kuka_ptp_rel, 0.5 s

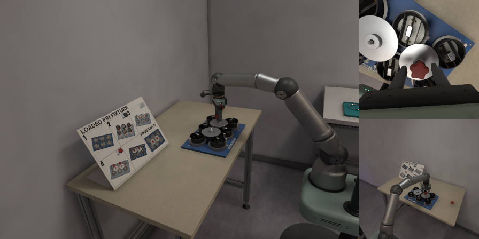R joints -16 32 -35 70 18 83 128, 615 -56 98, 0 0 -100, 57 -82 0, 55. Torso joints 356. Base. Camera 162 1132 699, 47 -77 -43, -87 -48 -8

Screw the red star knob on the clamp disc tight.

PTP_REL {A1 7.61, A2 -2.05, A3 12.93, A4 0.03, A5 -6.97, A6 -1.11, A7 -59.10}
